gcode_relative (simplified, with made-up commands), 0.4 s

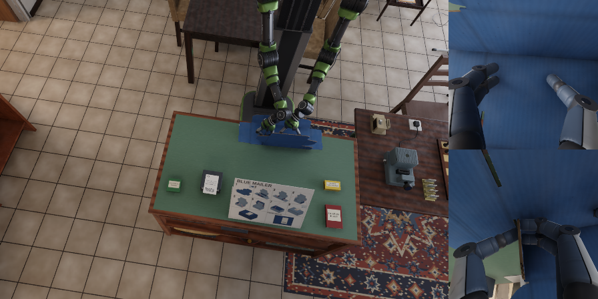R 544 -104 17, 29 -2 -96, 14 99 2, 0, tips 0 -12 126, 12 2 131, -12 2 129. L 541 54 22, 58 6 -81, 1 -100 -7, 76, tips 0 47 146, 12 -46 147, -12 -46 147. Base. Camera 1498 -375 1797, -43 1 -90, -9 99 5

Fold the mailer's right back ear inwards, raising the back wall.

T1 G91 G1 X1.2 Y5.8 Z-1.5 A0.4 B-0.6 C-6.8 S0.1
T1 M100 (thumb) 0.0 -0.9 1.3
T1 M100 (index) 0.0 -0.7 -1.1
T2 G91 G1 X0.3 Y-0.2 Z-0.1 A0.0 B0.0 C0.0 S61.3
